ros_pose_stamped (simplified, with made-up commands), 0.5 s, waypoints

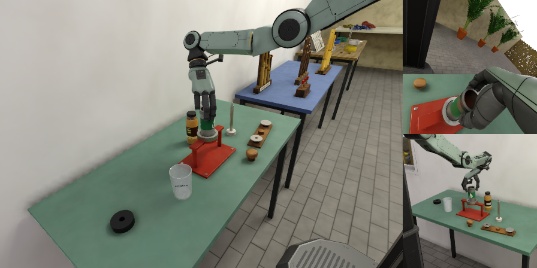R 624 229 1036, 0 0 -100, -80 60 0, 59, tips 19 17 148, 31 94 150, 8 96 150, -14 49 79. Camera 94 780 1401, 61 -60 -52, -71 -70 -3
pose: {position: {x: 0.6242, y: 0.2294, z: 1.0358}, orientation: {x: -0.446, y: 0.895, z: 0.001, w: 0.001}}
gripper: {position: 0.0586}
thumb: {thumb_x: 0.0192, thumb_y: 0.0173, thumb_z: 0.1484}
index: {index_x: 0.0312, index_y: 0.0944, index_z: 0.1497}
middle: {middle_x: 0.0077, middle_y: 0.0956, middle_z: 0.1500}
ring: {ring_x: -0.0137, ring_y: 0.0488, ring_z: 0.0795}

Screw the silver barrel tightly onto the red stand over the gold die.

pose: {position: {x: 0.6241, y: 0.2294, z: 1.0352}, orientation: {x: -0.429, y: 0.903, z: 0.001, w: 0.001}}
gripper: {position: 0.0359}
thumb: {thumb_x: 0.0197, thumb_y: 0.0253, thumb_z: 0.1479}
index: {index_x: 0.0307, index_y: 0.0880, index_z: 0.1498}
middle: {middle_x: 0.0077, middle_y: 0.0890, middle_z: 0.1500}
ring: {ring_x: -0.0137, ring_y: 0.0488, ring_z: 0.0796}
